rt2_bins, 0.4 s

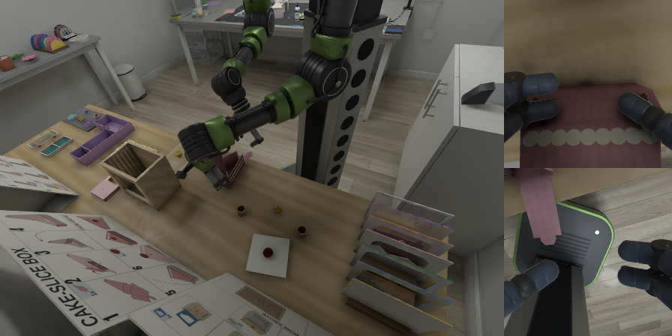R 280 23 26, 6 -9 -99, 41 -91 11, 46, tips 0 -32 129, 12 31 131, -12 31 130. L 451 135 33, -13 -3 -99, 25 -97 -1, 46, tips 0 32 129, 12 -31 130, -12 -30 130. Base. Camera 496 638 593, -23 -63 -74, -89 45 -10

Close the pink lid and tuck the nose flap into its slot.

0 126 128 112 130 128 126 162 128 128 128 128 128 128 128 128 128 125 127 128 128 128 128 162 128 128 128 128 128 128 128 128 128 128 128 128
